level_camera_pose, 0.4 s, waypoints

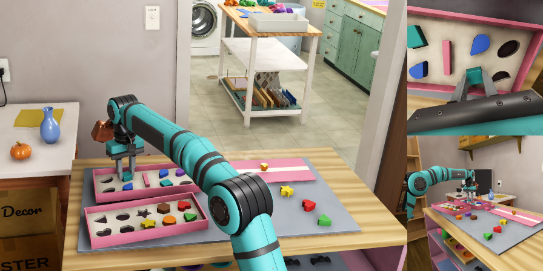R -215 807 1359, 0 100 0, -82 0 -57, 31. Base. Camera 852, 2 44 90, 100 -4 0
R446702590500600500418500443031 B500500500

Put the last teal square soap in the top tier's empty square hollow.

R446703590500600500418500443022
